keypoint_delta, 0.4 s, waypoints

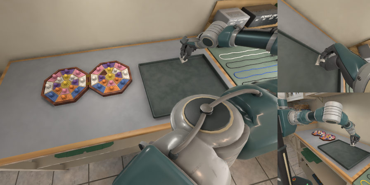R 251 469 533, 0 100 1, -14 -1 99, 8, tips 15 35 125, 24 57 125, 6 60 125, -10 43 56, -22 42 51. Base. Head -46 57. Camera 1343, 0 84 54, 100 0 0

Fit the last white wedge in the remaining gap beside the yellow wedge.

R411492487496499509504499493t501514495i498494497m500491496r500500500l501499501 B500500500 E501500
